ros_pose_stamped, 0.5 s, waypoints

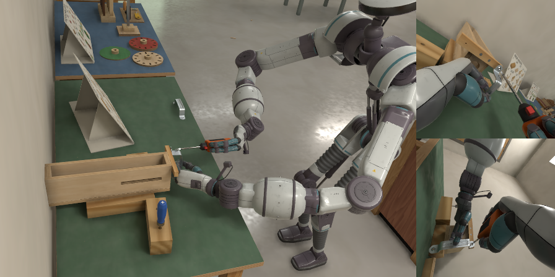R 750 117 967, 99 6 -9, -1 87 49, 36, tips 20 29 153, 29 84 155, 5 86 154. L 870 129 898, 5 -96 -26, -100 -5 0, 2, tips 21 -45 153, 29 -67 154, 6 -67 155. Base. Camera 1193 1219 1888, -29 -75 -60, -96 26 13
right_pose: {position: {x: 0.7497, y: 0.1166, z: 0.9672}, orientation: {x: 0.166, y: 0.720, z: 0.189, w: 0.647}}
right_gripper: {position: 0.0357}
right_thumb: {thumb_x: 0.0197, thumb_y: 0.0289, thumb_z: 0.1526}
right_index: {index_x: 0.0287, index_y: 0.0841, index_z: 0.1546}
right_middle: {middle_x: 0.0055, middle_y: 0.0859, middle_z: 0.1542}
left_pose: {position: {x: 0.8695, y: 0.1290, z: 0.8981}, orientation: {x: 0.576, y: -0.545, z: 0.441, w: 0.420}}
left_gripper: {position: 0.0015}
left_thumb: {thumb_x: 0.0209, thumb_y: -0.0452, thumb_z: 0.1528}
left_index: {index_x: 0.0287, index_y: -0.0673, index_z: 0.1543}
left_middle: {middle_x: 0.0059, middle_y: -0.0670, middle_z: 0.1547}
base: {forward: 0.0000, left: 0.0000, turn_left: 0.000}

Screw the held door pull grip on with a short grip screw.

right_pose: {position: {x: 0.7565, y: 0.1163, z: 0.9669}, orientation: {x: 0.160, y: 0.719, z: 0.191, w: 0.649}}
right_gripper: {position: 0.0205}
right_thumb: {thumb_x: 0.0241, thumb_y: 0.0677, thumb_z: 0.1398}
right_index: {index_x: 0.0289, index_y: 0.0586, index_z: 0.1456}
right_middle: {middle_x: 0.0067, middle_y: 0.0738, middle_z: 0.1498}
left_pose: {position: {x: 0.8709, y: 0.1292, z: 0.8992}, orientation: {x: 0.576, y: -0.545, z: 0.441, w: 0.420}}
left_gripper: {position: 0.0000}
left_thumb: {thumb_x: 0.0238, thumb_y: -0.0682, thumb_z: 0.1445}
left_index: {index_x: 0.0291, index_y: -0.0521, index_z: 0.1483}
left_middle: {middle_x: 0.0061, middle_y: -0.0593, middle_z: 0.1504}
